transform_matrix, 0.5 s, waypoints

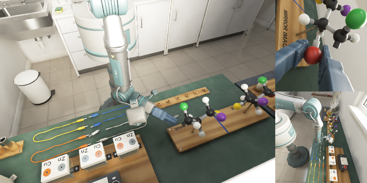R 669 0 111, 83 51 -23, 48 -45 75, 26. Base. Camera 914 -285 683, -61 31 -73, 49 87 -4
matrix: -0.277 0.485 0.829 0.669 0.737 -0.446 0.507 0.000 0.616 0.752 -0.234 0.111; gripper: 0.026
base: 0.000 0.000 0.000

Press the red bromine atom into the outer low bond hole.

matrix: -0.305 0.482 0.822 0.718 0.609 -0.565 0.557 -0.032 0.732 0.670 -0.121 0.115; gripper: 0.000
